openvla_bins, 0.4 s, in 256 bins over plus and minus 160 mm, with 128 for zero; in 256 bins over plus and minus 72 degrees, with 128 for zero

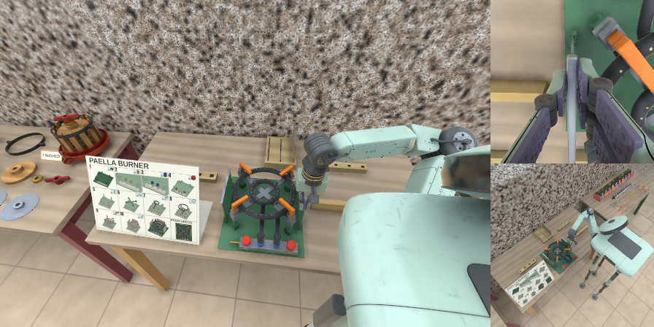R 202 132 743, 4 68 73, -99 -5 11, 10. Base. Camera 785, -3 -70 -72

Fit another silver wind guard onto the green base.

128 131 133 127 128 128 0 128 128 128
